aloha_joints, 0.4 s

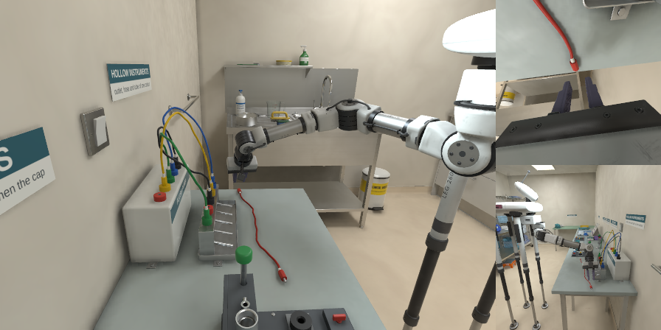R joints 69 96 -109 75 -113 73 -85, 763 -463 890, 8 -54 -84, 99 14 0, 26. Torso joints 668. Base. Camera 805 550 1325, -7 -94 -35, -100 7 1
[1.210, 1.678, -1.909, 1.303, -1.969, 1.272, -1.486, 0.24, 0.668, 0.000, 0.000, 0.000]

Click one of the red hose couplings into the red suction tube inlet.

[1.186, 1.629, -2.013, 1.324, -2.143, 1.219, -1.348, 0.24, 0.668, 0.000, 0.000, 0.000]
